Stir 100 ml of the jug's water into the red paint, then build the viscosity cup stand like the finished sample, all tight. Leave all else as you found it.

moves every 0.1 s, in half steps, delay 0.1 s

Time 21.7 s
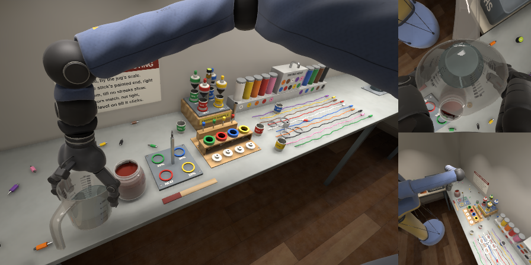C539 R435627324488597477402492519116t500424675i515561678m485562678e537514392

R521500529476508503500
R513504539476502503500
R508506536478500504500
R505502528479500505500
R505502521482500504500e535522512
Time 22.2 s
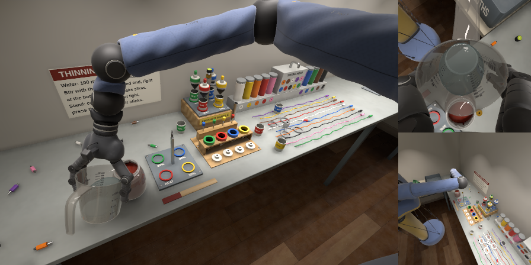C539 R439628332484590459403494524116t500424675i515561678m485562678e553524399

R503500515482500504500
R504500514483500502500
R502502513485500503500
R501498514484500505500
R505500512484500505500
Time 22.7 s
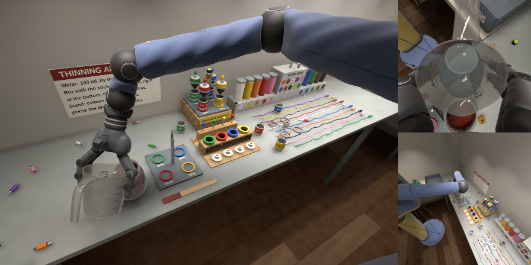C539 R440629337481582446403494525116t500424675i515561678m485562678e560529400

R504500509485500503500
R501496507487500502500
R501496503492500502500
R500496500495500502500
R501496498495500502500
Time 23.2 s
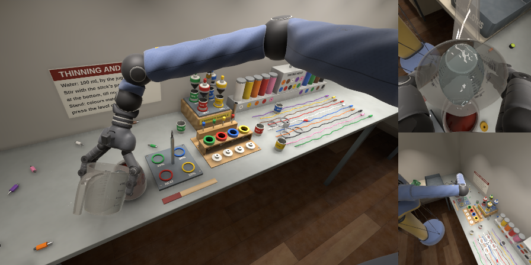C539 R440630338479576438403494525116t500424675i515561678m485562678e564534401

R499494497493500501500
R500494500493500501500
hold
R501496498496500500500
R499496497495500502500
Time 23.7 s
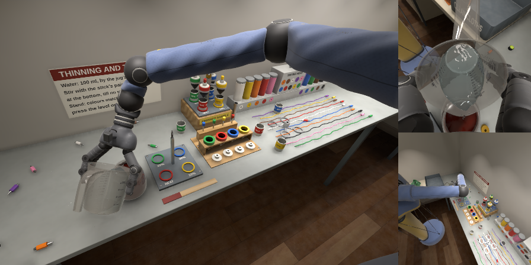C539 R440630339479572434403495525116t500424675i515561678m485562678e565536401

R501496498
R501494498497500501500
hold
R499494497498500499500
hold
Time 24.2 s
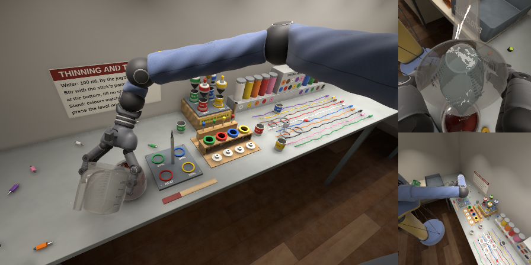C539 R440630339478571433403495525116t500424675i515561678m485562678e565537401

hold
R501494498497500501500
hold
hold
hold
